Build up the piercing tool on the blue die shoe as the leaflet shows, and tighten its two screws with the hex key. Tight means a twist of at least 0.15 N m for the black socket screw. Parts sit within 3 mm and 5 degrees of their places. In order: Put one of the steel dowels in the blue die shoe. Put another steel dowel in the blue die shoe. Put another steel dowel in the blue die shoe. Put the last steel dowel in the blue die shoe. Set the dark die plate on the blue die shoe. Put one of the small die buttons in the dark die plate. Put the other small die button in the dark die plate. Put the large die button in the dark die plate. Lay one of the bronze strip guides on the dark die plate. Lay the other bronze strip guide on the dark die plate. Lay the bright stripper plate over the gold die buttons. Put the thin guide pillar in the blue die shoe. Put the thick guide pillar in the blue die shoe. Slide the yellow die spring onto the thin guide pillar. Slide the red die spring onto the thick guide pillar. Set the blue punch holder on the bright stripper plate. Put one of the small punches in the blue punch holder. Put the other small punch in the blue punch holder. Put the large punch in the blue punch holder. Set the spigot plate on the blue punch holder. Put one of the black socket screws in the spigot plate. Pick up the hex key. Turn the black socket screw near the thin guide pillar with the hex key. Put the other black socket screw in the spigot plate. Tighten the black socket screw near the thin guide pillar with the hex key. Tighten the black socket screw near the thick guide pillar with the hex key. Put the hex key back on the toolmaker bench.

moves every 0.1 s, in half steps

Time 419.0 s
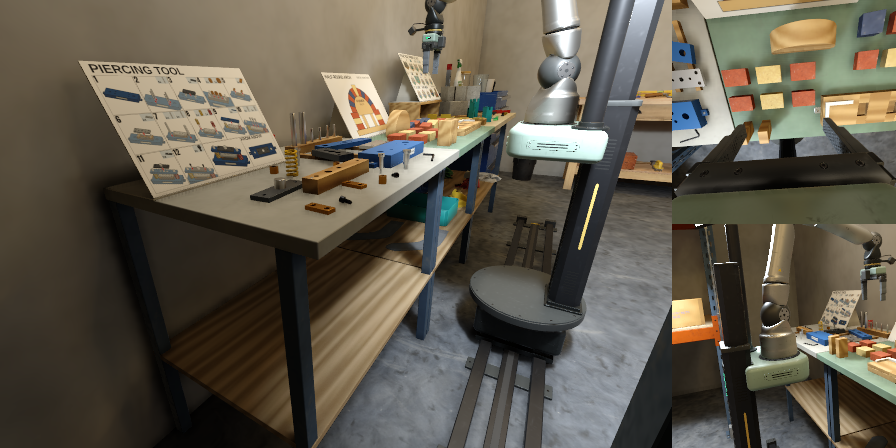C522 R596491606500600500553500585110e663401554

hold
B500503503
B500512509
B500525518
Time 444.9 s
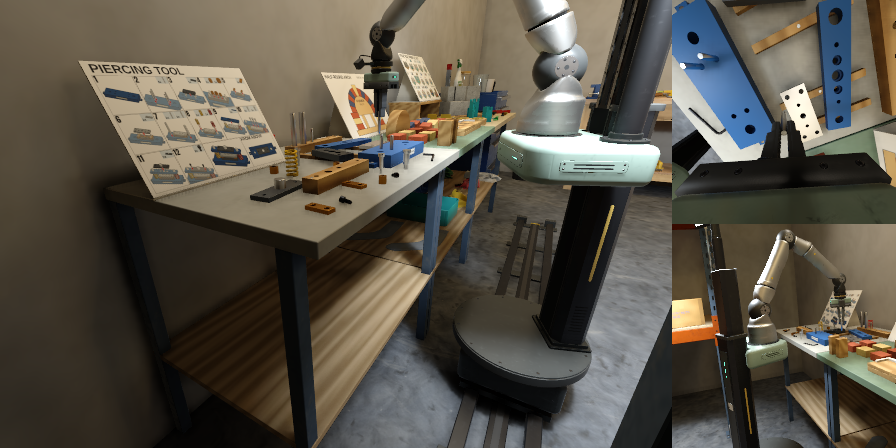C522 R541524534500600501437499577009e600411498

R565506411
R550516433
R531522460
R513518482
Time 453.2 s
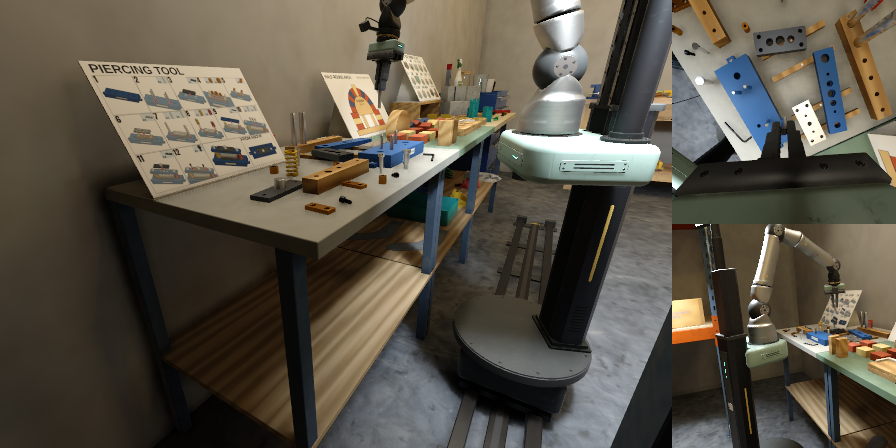C522 R540504525485598490441499581009e619402494

R591548452
R569580465
R544598479
R522588489
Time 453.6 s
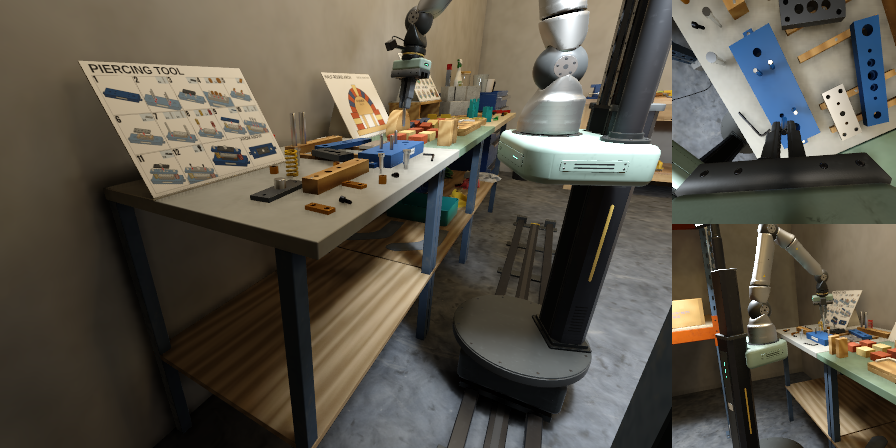C522 R555517517486598490441500581009e623401492

R509562495
R502532498
hold
hold
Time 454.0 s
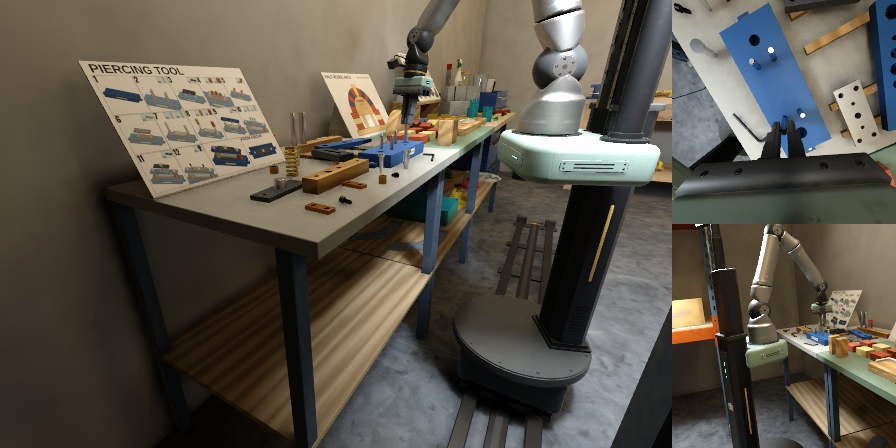C522 R557529516486598490441500581009e618402494

hold
hold
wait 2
R500508502
R500518502
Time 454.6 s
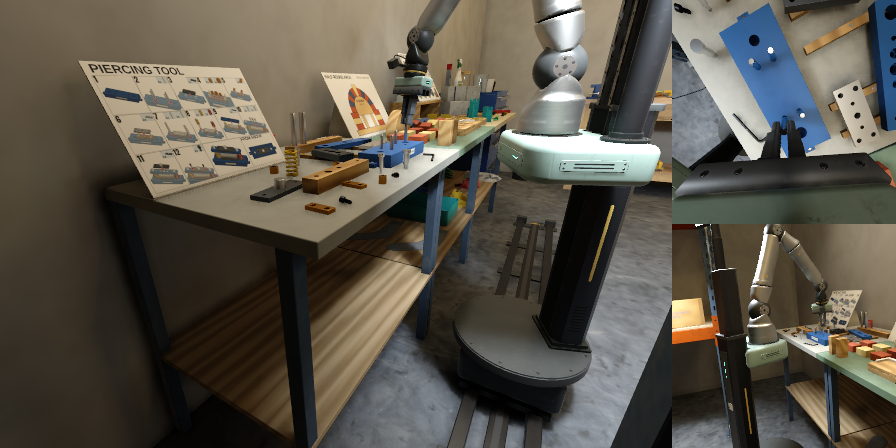C522 R557529516486598490441500581009e617403495

R500518500
R500514500
hold
hold
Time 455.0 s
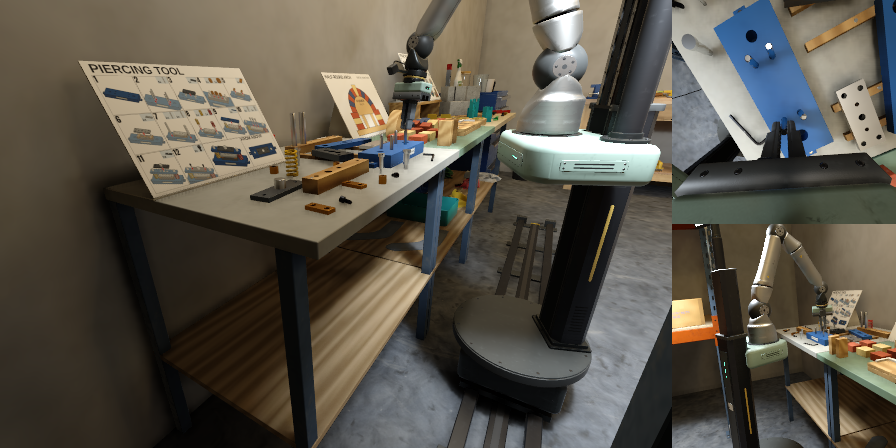C522 R557532516486598490441500581009e615404496

hold
R500516500
R500530500
R500530500
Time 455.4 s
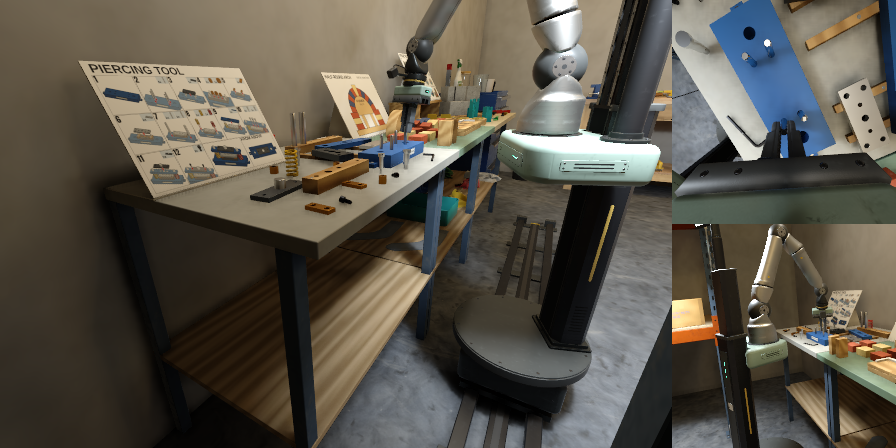C522 R557536516486598490441500581009e612405497

R500520500
R500510500
R500504500
hold
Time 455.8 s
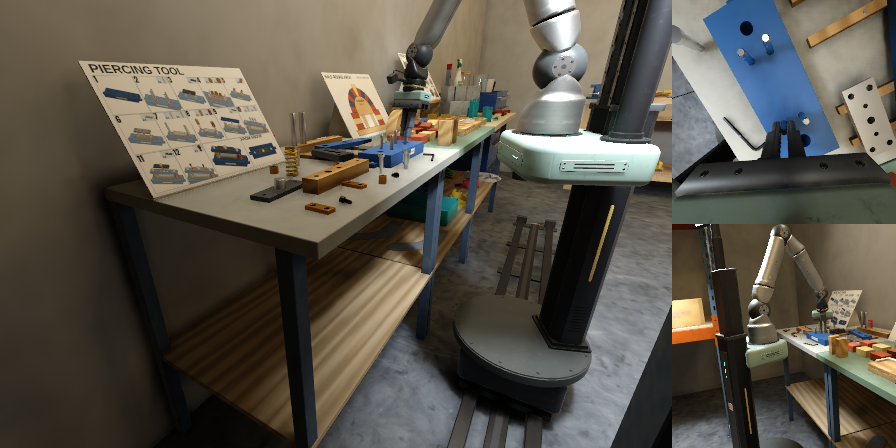C522 R557538516486598490441500581009e610406498

hold
R500502500500500500515
hold
hold
hold
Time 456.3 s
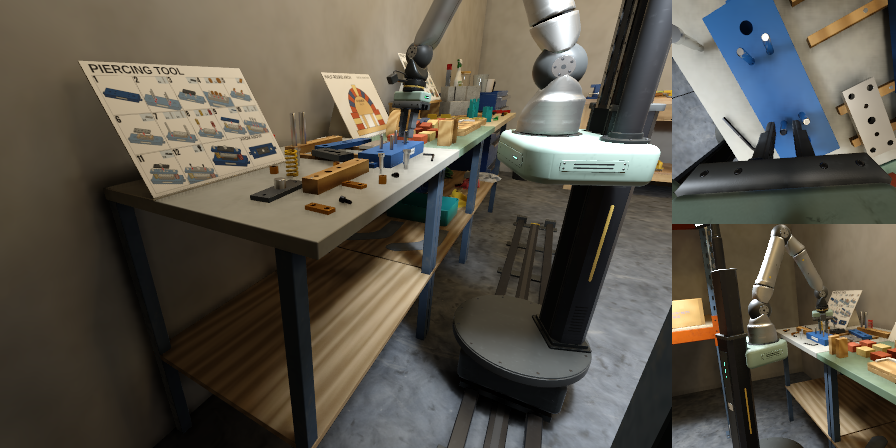C522 R557538516486598489441500581024e610406498

R500488500
R500468500
R488454496502492500500
R471454491506476499500
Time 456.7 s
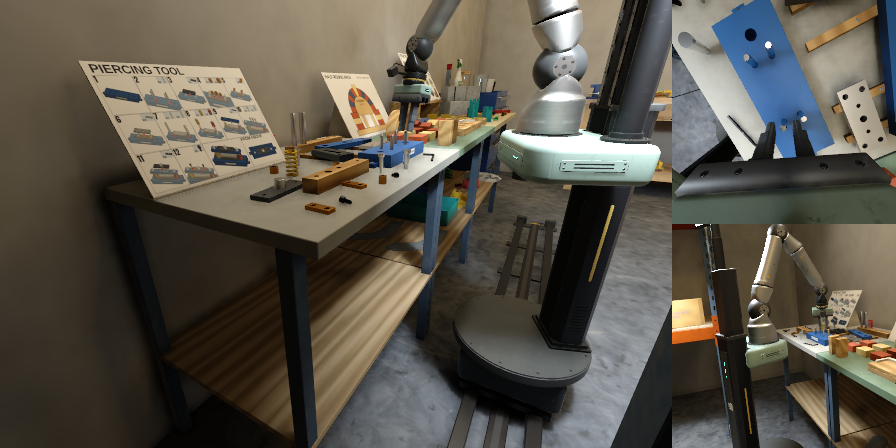C522 R557534516486598490440500580024e614404496

R452468486508460499500e491502482
R436490483510450500500
R430508480510446500500
R428514480508444499500
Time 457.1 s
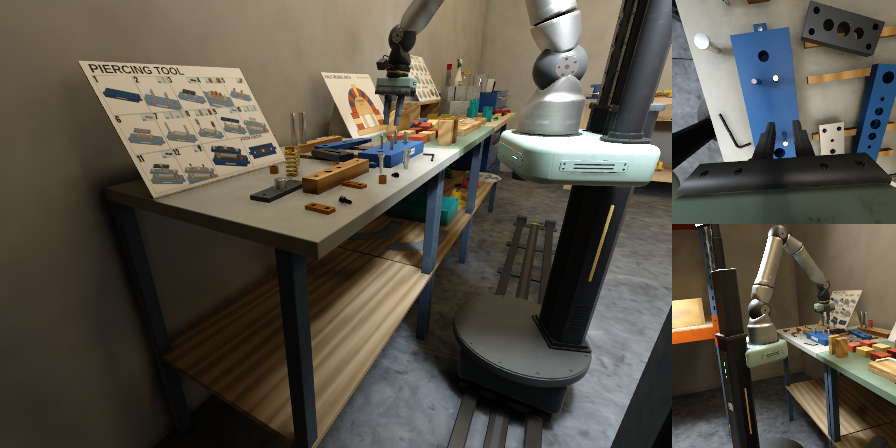C522 R543529512490599493415495552024e608406494

R428514480508442499500
R428514480508442499500
R428514480508444499500
R430514480508444499500
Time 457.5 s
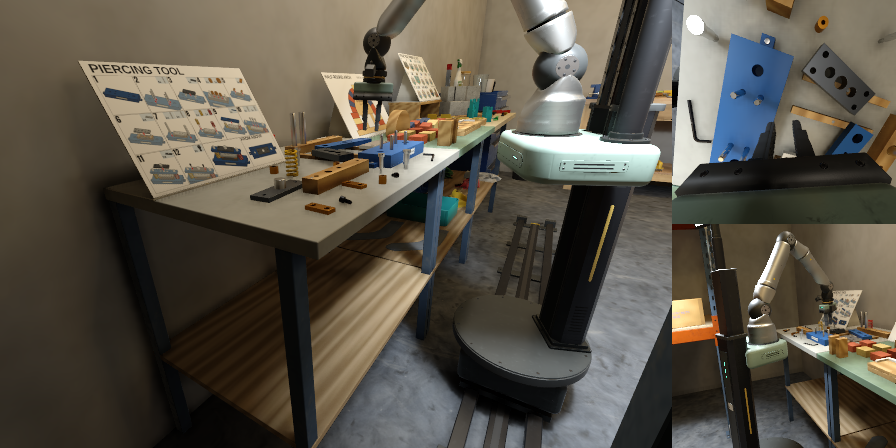C522 R527532508494600495401494510024e596413495

R429514478506442499500
R428514480507442497500
R430516482507444497500
R430516480505444497500
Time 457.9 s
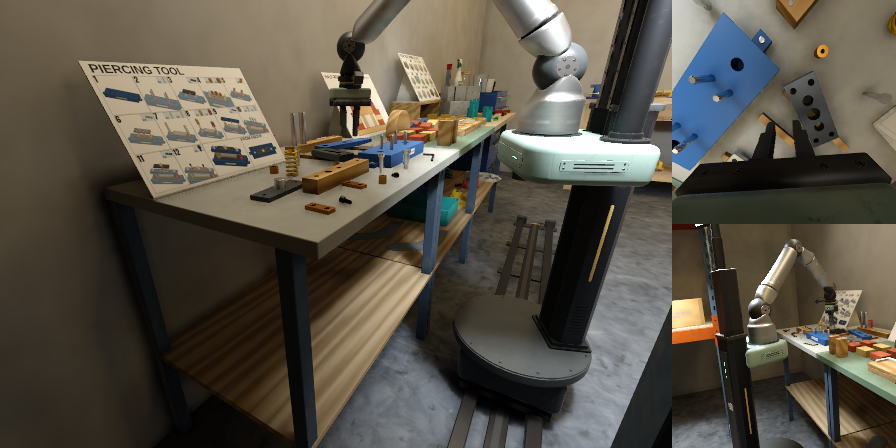C522 R511535503498600498406497465024e584421496

R438512482505450497500e454542498
R452510486502460498500e466534494
R469506491502474500500e480522499
Re492510501
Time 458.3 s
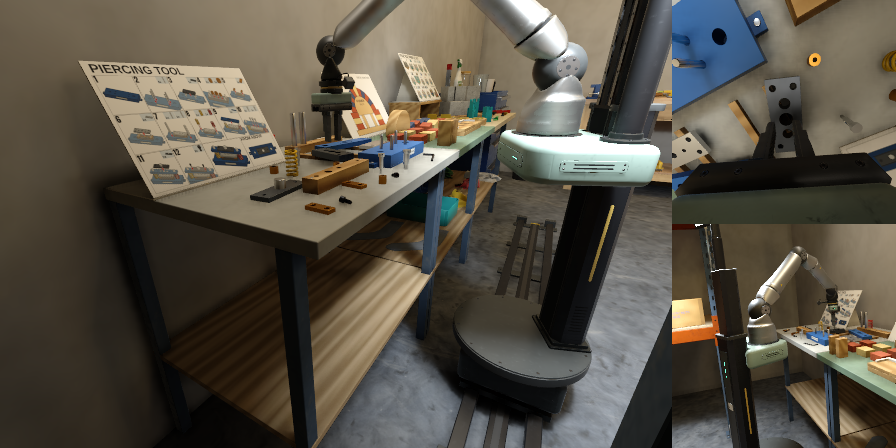C522 R501538500500600500421500438024e576429496

hold
hold
hold
hold
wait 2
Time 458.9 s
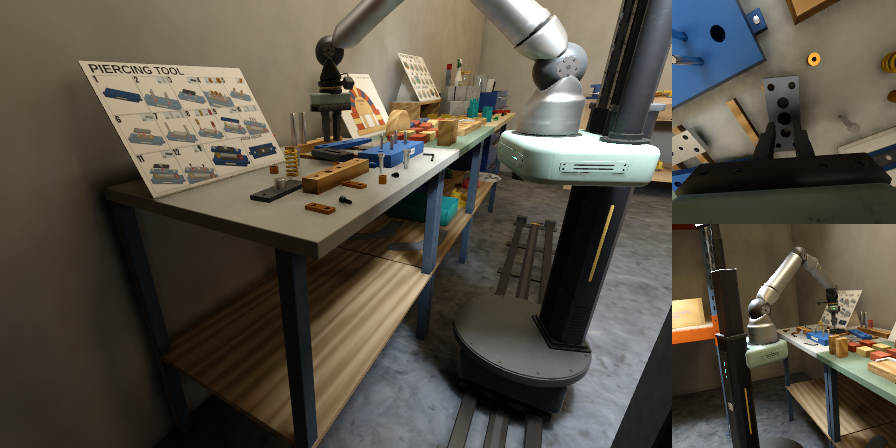C522 R500538500500600500422500438024e576429496

R500500500500500500540
R500500500500500500540
R500500500500500500534
hold
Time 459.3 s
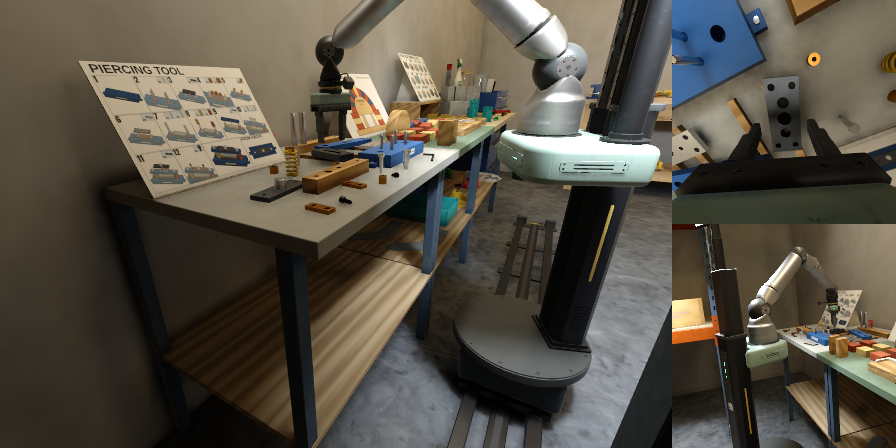C522 R500538500500600500422500438076e576429496

hold
hold
R498508500
R498522500
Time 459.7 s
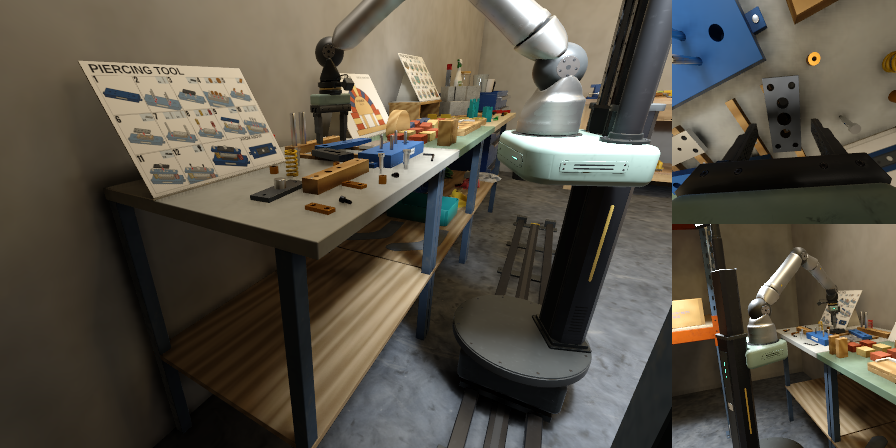C522 R500539500500600500422500438076e576430496

R498536500
R500544500
R500540502
R500528502
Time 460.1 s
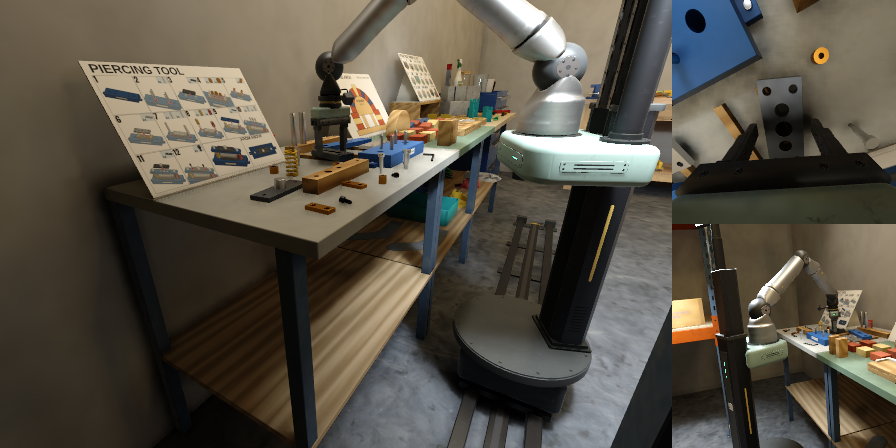C522 R500548500500600500422500438076e572434497

R500514500
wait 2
R500500500
hold
R500500500500500500460
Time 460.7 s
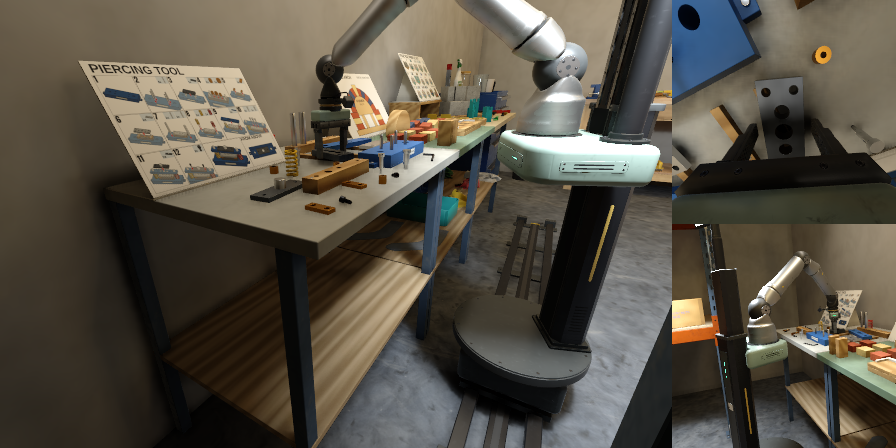C522 R500549500500600500422500438076e572435497

R500500500500500500460
R500500500500500500460
R500500500500500500490
R500500500500500500490
R500500500500500500490
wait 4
R502474500500502500500
